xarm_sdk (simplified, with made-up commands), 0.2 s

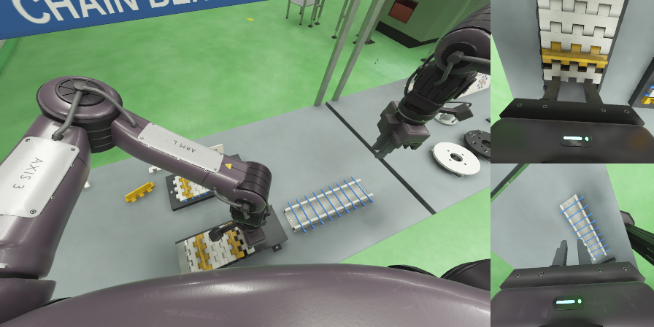R 422 -400 247, -1 0 -100, -99 17 0, 19. L 282 -31 59, 0 -1 -100, 95 30 0, 44. Base. Camera 126 -10 664, 56 -5 -83, -8 -100 0
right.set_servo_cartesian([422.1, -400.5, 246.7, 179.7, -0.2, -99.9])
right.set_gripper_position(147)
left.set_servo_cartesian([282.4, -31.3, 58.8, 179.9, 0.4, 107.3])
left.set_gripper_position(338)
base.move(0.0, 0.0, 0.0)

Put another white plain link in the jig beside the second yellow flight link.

right.set_servo_cartesian([422.1, -399.8, 247.0, 179.7, -0.2, -99.9])
left.set_servo_cartesian([281.1, -24.8, 58.3, 179.8, 0.3, 107.3])
left.set_gripper_position(261)
